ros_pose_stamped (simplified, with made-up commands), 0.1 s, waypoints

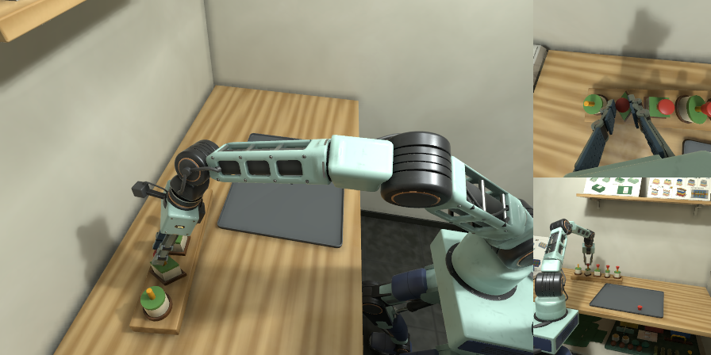R 764 123 967, 41 18 -90, 40 -92 0, 28. Base. Camera 454 461 1606, 13 -69 -71, -98 -20 1
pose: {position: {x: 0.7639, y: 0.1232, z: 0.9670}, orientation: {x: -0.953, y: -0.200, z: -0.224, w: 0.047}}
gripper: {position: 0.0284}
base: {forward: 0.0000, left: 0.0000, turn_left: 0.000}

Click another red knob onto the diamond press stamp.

pose: {position: {x: 0.7639, y: 0.1231, z: 0.9644}, orientation: {x: -0.953, y: -0.199, z: -0.223, w: 0.051}}
gripper: {position: 0.0000}
base: {forward: 0.0002, left: 0.0006, turn_left: 0.000}
